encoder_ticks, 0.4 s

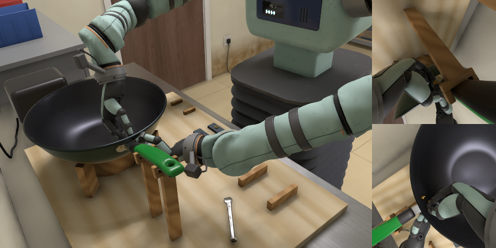R joints 72 36 -56 75 107 -82 154, 580 -17 1017, 3 89 -46, 24 -46 -86, 0, tips 10 38 102, 18 44 104, 3 48 104. L joints 73 43 -94 83 -113 -24 34, 580 -2 1006, 48 -76 44, -7 46 88, 5, tips 15 -27 90, 15 -53 92, 5 -36 61. Torso joints 300. Base. Camera 832 484 1397, -52 -65 -56, -75 66 -7
2869,2454,1408,2906,3261,1111,3798,0,10,38,102,18,44,104,3,48,104,2883,2542,976,2990,767,1777,2437,5,15,-27,90,15,-53,92,5,-36,61,300,0,0,2048

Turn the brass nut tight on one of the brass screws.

2870,2451,1407,2903,3259,1112,3798,0,11,38,102,18,44,104,3,48,104,2883,2537,973,2983,765,1772,2440,0,14,-31,90,15,-46,92,5,-36,62,300,0,0,2048
